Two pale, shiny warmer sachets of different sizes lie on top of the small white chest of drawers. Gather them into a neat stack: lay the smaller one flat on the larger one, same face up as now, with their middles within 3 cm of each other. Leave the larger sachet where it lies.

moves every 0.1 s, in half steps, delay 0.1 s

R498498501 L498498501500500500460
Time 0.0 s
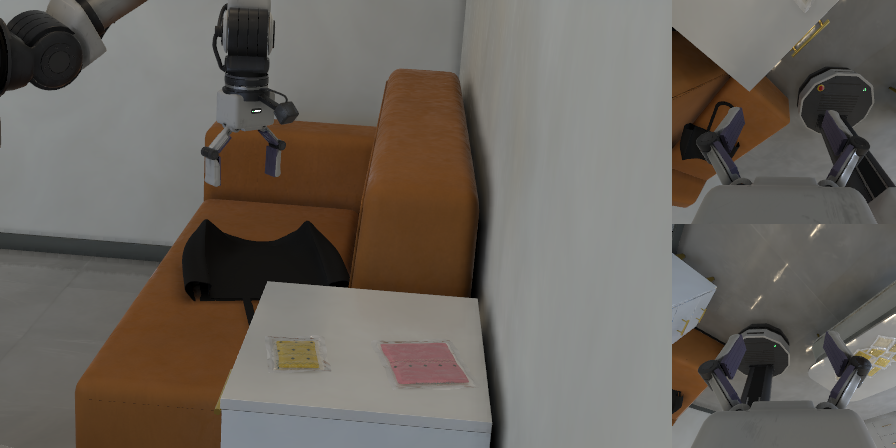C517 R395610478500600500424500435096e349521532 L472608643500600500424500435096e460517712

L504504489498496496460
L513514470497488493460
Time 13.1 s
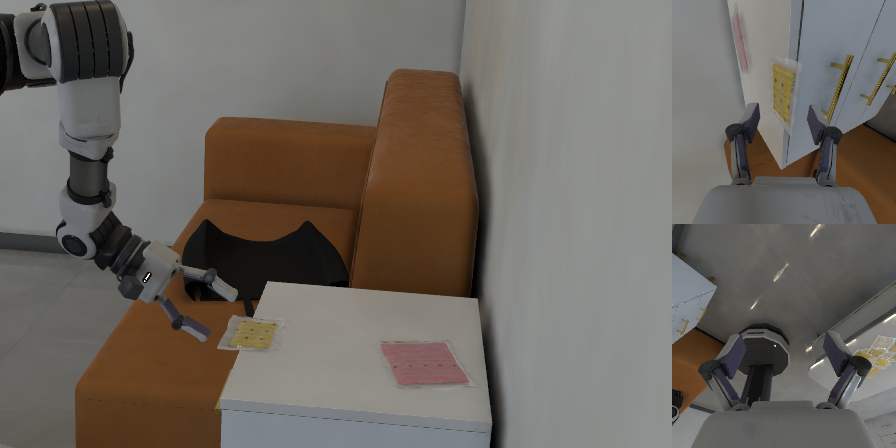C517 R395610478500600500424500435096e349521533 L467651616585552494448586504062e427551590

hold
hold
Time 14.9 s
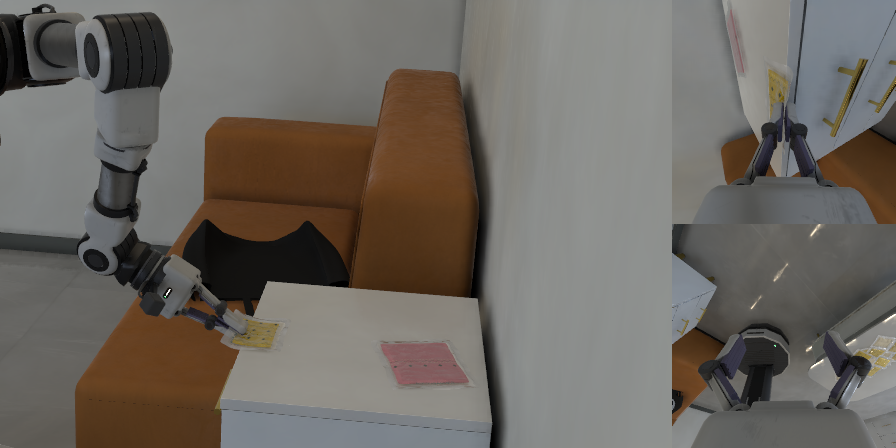C517 R395610478500600500424500435096e349521533 L473656616586551494449586504001e438554595

L505430502
L513412501
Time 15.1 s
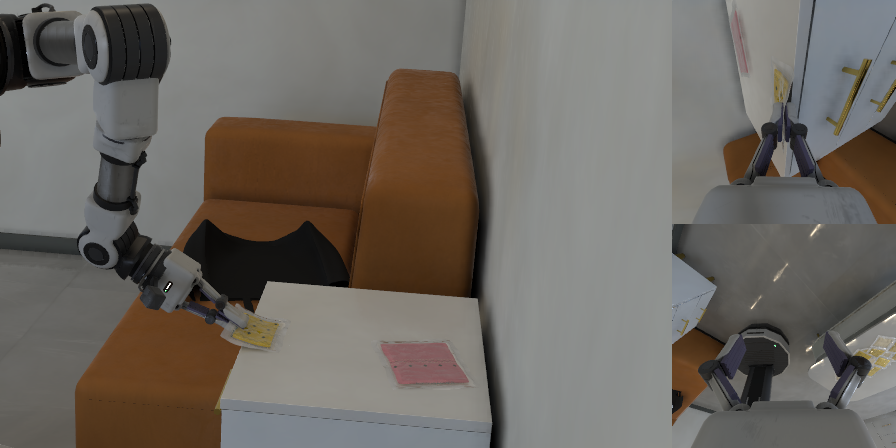C517 R395610478500600500424500435096e349521533 L474652616586551494449586504001e437550595

L522414499
L528430499
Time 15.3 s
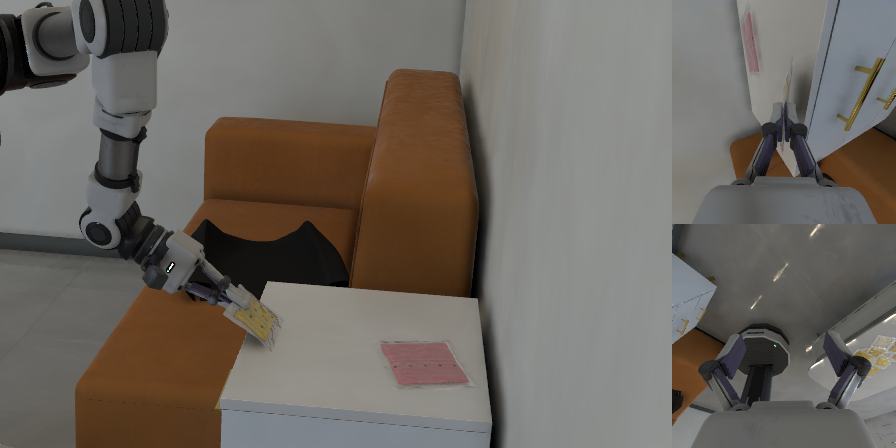C517 R395610478500600500424500435096e349520533 L475644616585552494449586504001e436541597

L520460500
L509484500
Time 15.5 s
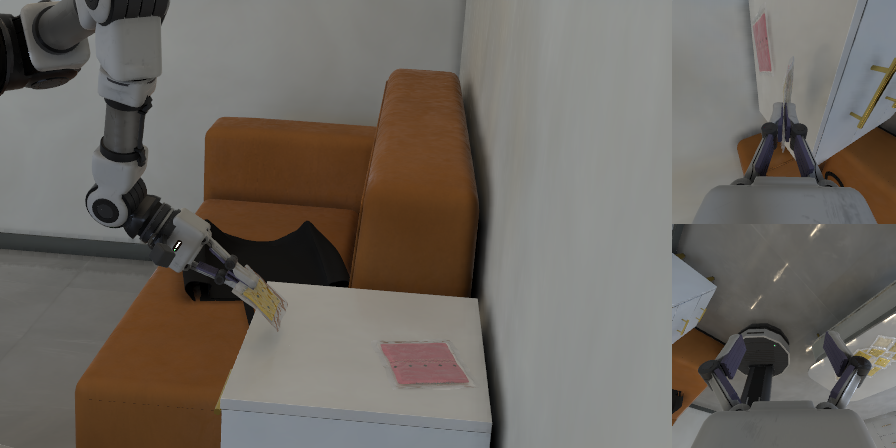C517 R395610478500600500424500435096e349521533 L477636615585552494449586504001e437532601

hold
hold
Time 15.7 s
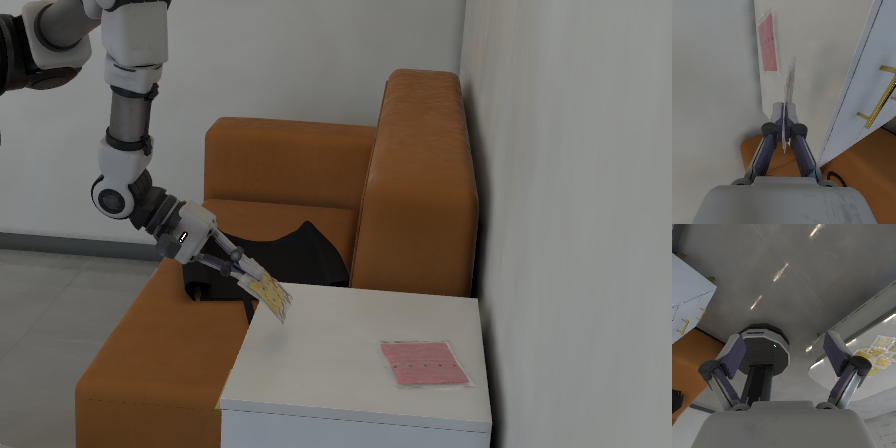C517 R395610478500600500424500435096e349521533 L479635615586551494449586504001e438530603

hold
hold
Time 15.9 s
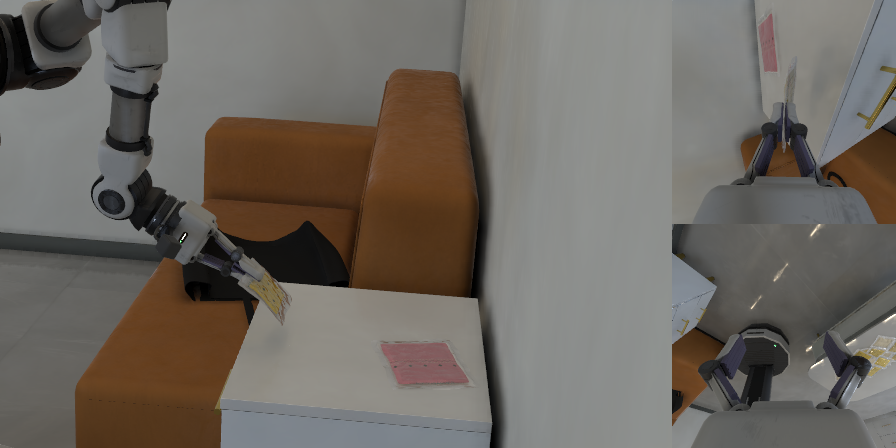C517 R395610478500600500424500435096e349521533 L479635615586551494449586504001e438530603

hold
L523498497500498500500
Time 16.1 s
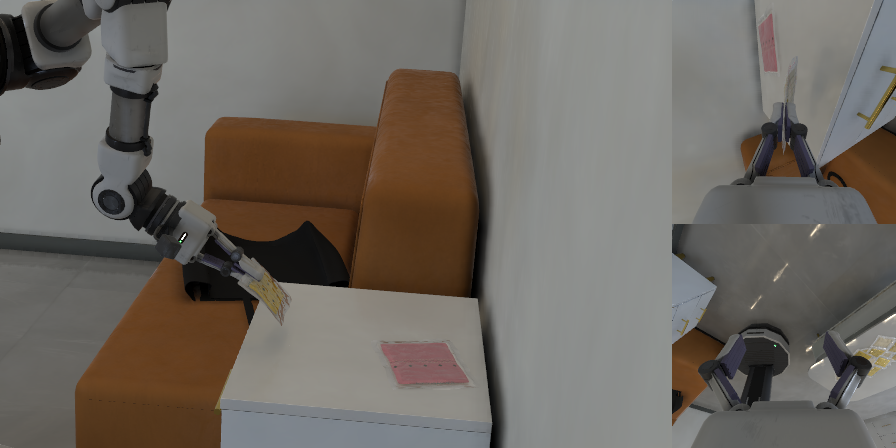C517 R395610478500600500424500435096e349521533 L479635615586551494449586504001e438530603

L552496488500494500500
L583496481500490500500
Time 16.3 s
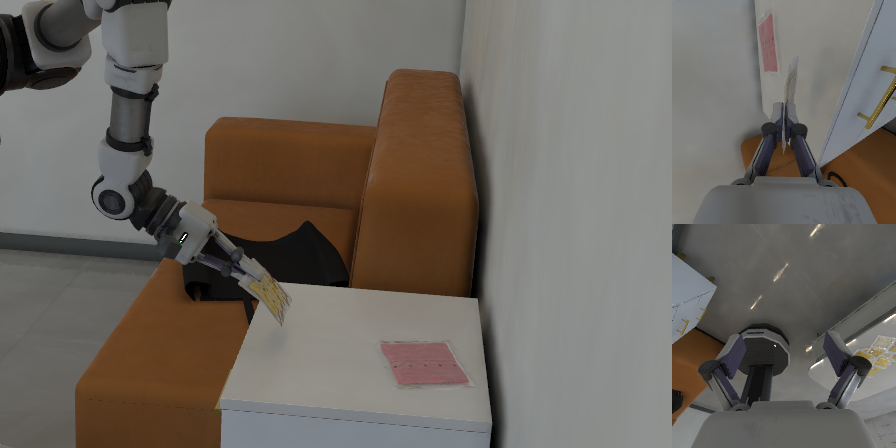C517 R395610478500600500424500435096e349521533 L480635615586551494449586504001e439530604

L601494477500488500500
L613494474500488500500
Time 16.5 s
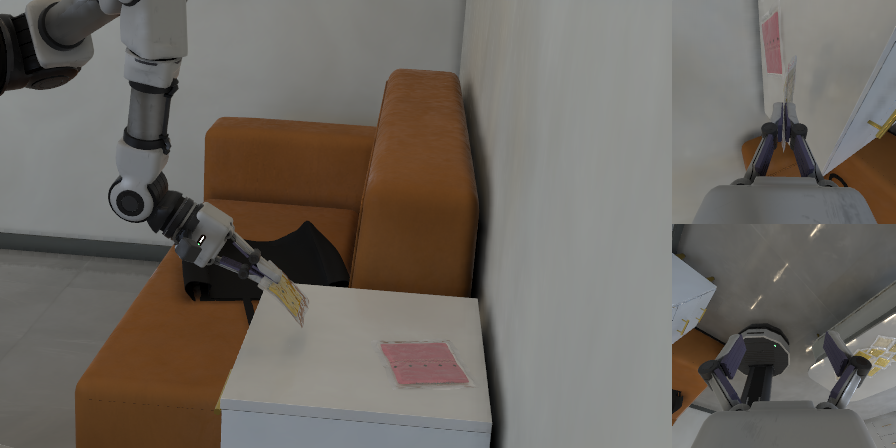C517 R395610478500600500424500435096e349521533 L487635613586551497449586502001e444528609

L614492472500488500500
L614492472499488498500
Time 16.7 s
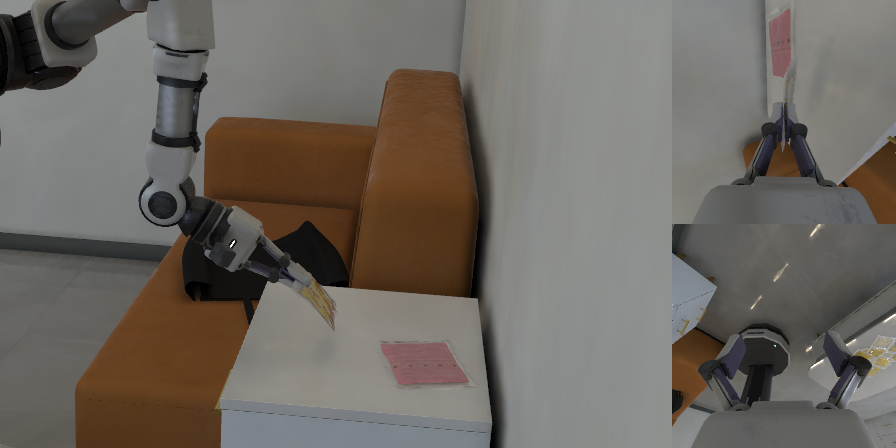C517 R395610478500600500424500435096e349520533 L498634611586552501448586500001e451528616

L614492472499488498500
L614494472497488499500
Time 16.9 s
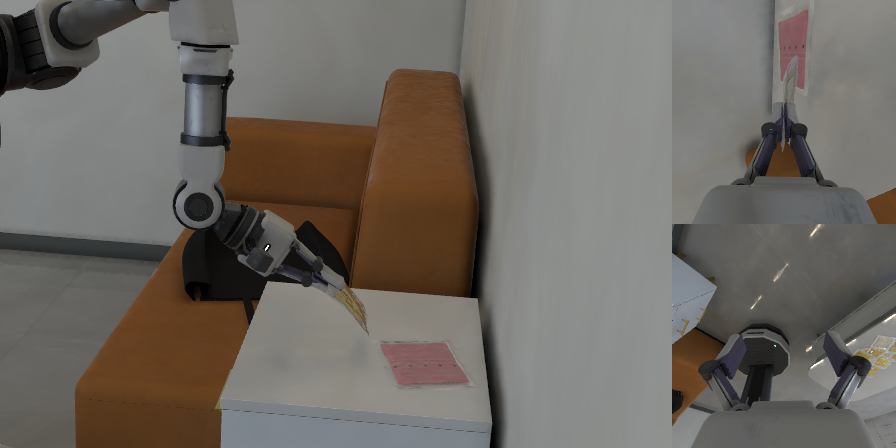C517 R395610478500600500424500435096e349520533 L510634608586552505448586498001e456529620

L612492472497488499500
L602492475500488500500
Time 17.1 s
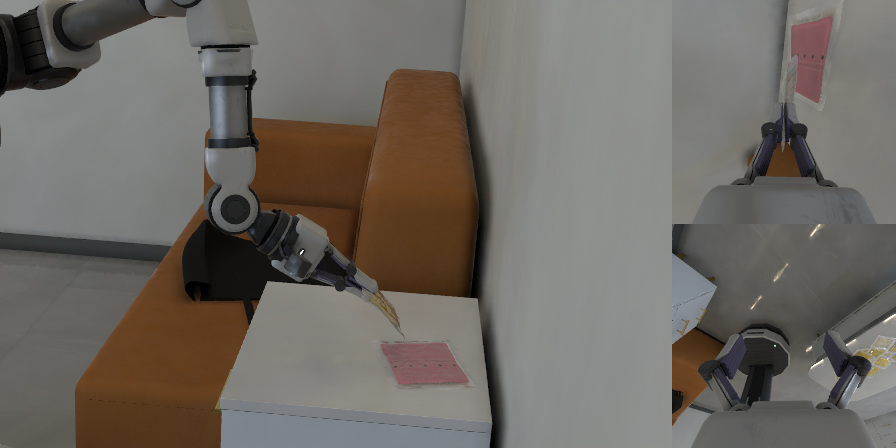C517 R395610478500600500424500435096e349520533 L519634606585551508449586496001e459531623

L589492478500490500500
L573494481499492498500
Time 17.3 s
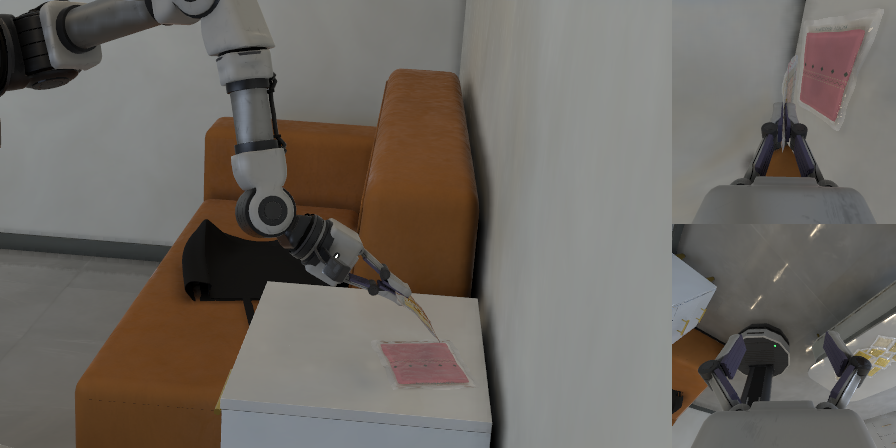C517 R395610478500600500424500435096e349520533 L532633603585552512449586493001e462535624

L553498486499494498500
L522510490
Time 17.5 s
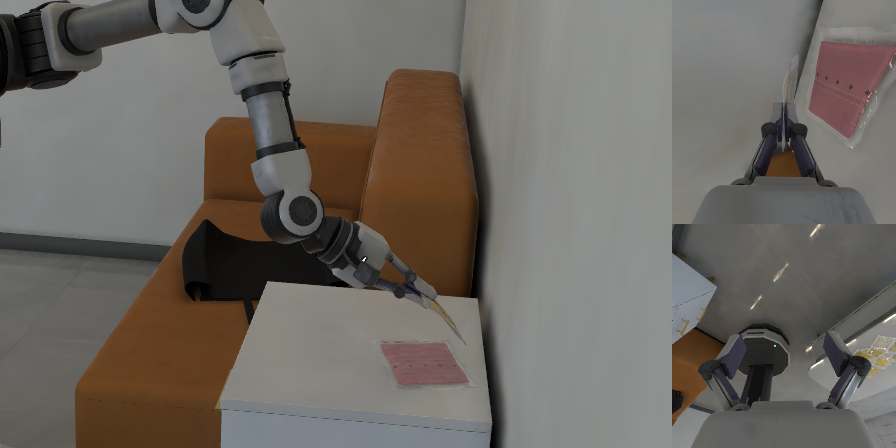C517 R395610478500600500424500435096e349520533 L540633601584552515449586492001e464538624

L492526492
L466538493
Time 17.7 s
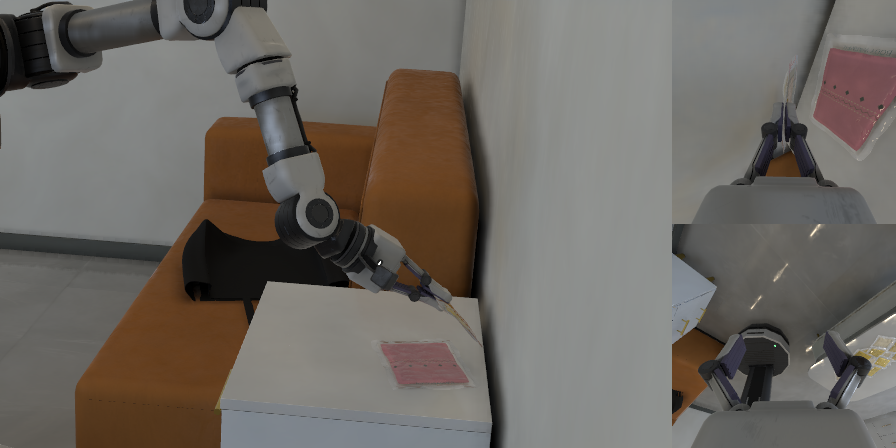C517 R395610478500600500424500435096e349520533 L543634600584552516449586491001e464541623

L456548493
L453552492
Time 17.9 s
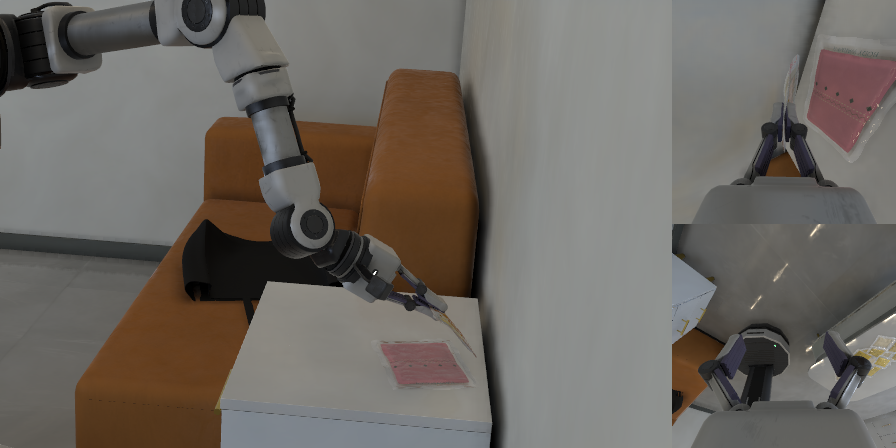C517 R395610478500600500424500435096e349520533 L541638599584551516450586491001e464544621

L456556495
L467548495
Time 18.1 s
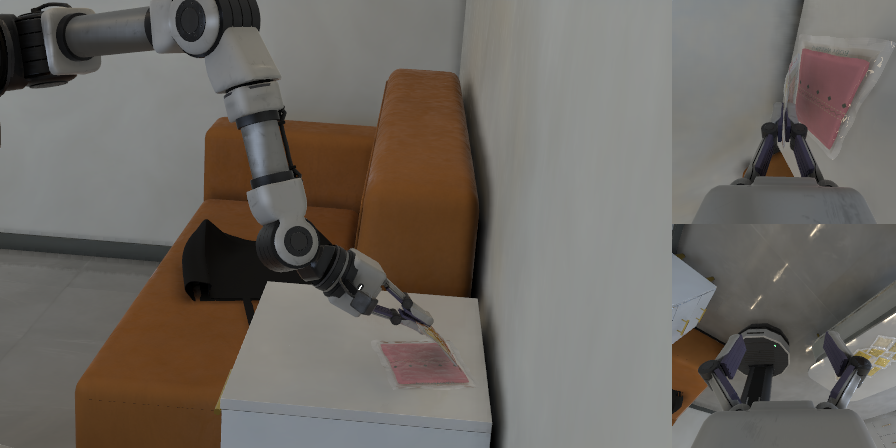C517 R395610478500600500424500435096e349520533 L537643598584551516450586491001e462547618

L478538499
L488520499
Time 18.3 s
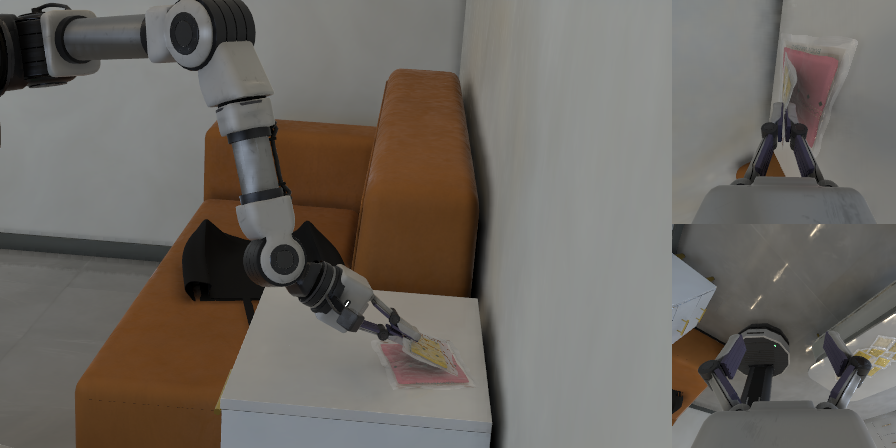C517 R395610478500600500424500435096e349520533 L534647598584551516450586491001e461550615

hold
hold
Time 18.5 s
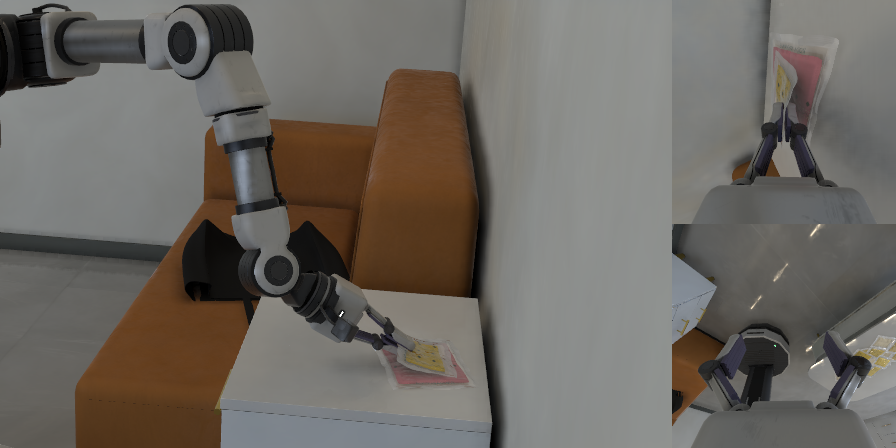C517 R395610478500600500424500435096e349520533 L532651597584551516450586491001e461552614

L499498503
hold
hold
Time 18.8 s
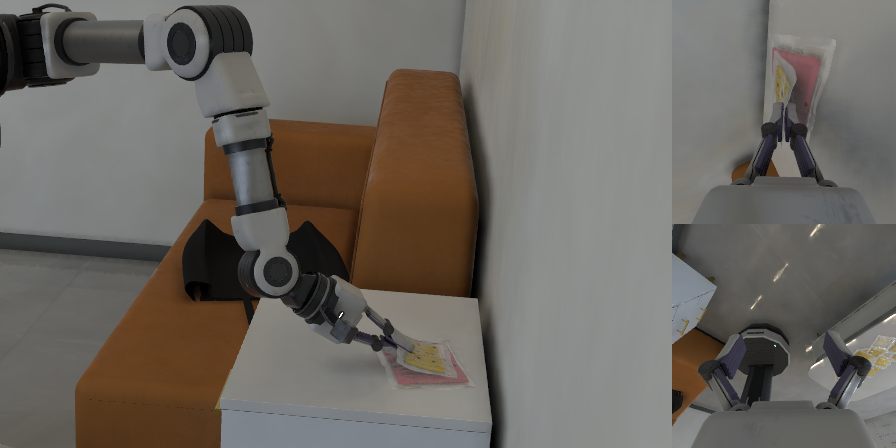C517 R395610478500600500424500435096e349520533 L532651597584551516450586491001e461552614

hold
L498496501
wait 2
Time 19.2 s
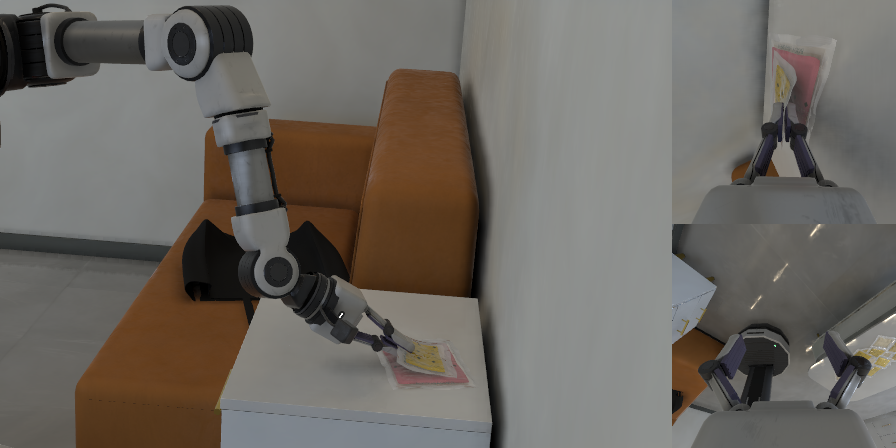C517 R395610478500600500424500435096e349520533 L532651597584551516450586491001e461552614

hold
L494494501500500500510
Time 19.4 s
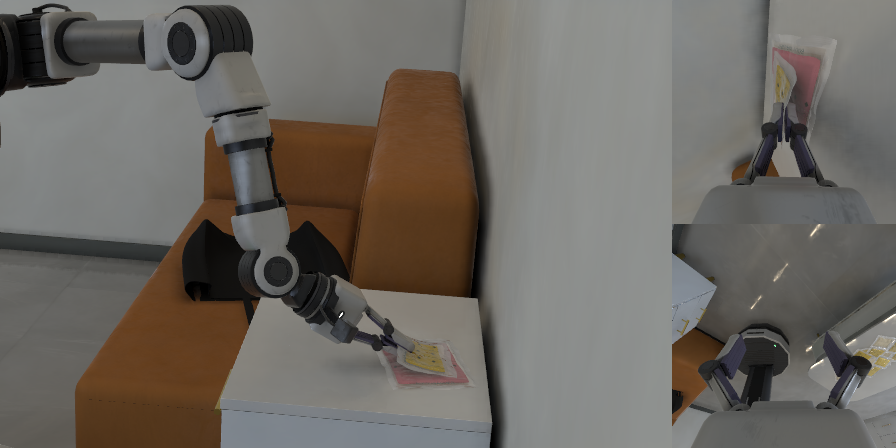C517 R395610478500600500424500435096e349520533 L532651597584551516450586491001e461552614

L489490500
L475490498
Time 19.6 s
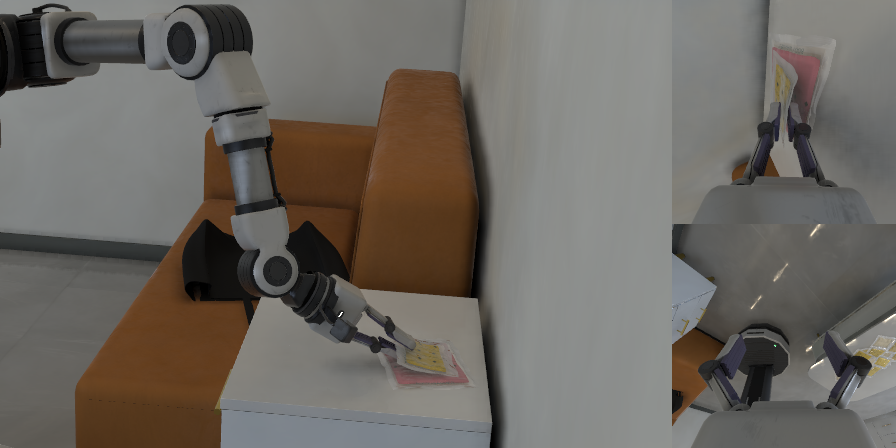C517 R395610478500600500424500435096e349520533 L531651597584551516449586491015e461552614

L461492495
L448486492
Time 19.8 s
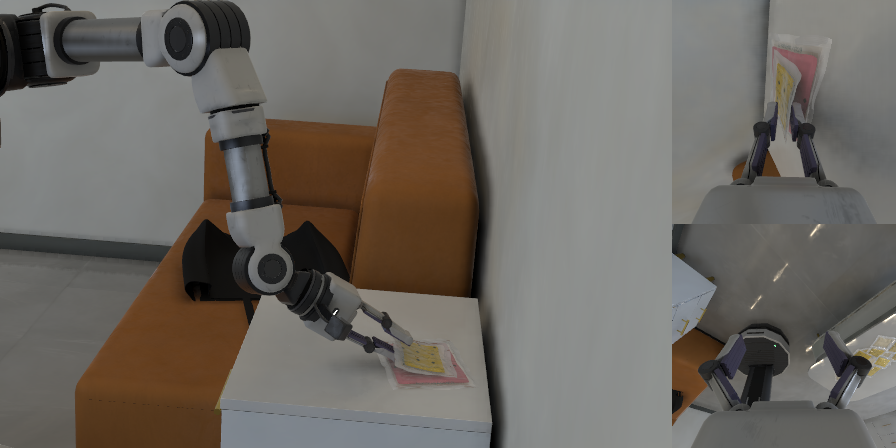C517 R395610478500600500424500435096e349520533 L529650597584551516449586491016e460551614

L441474491500500500534
L440450492
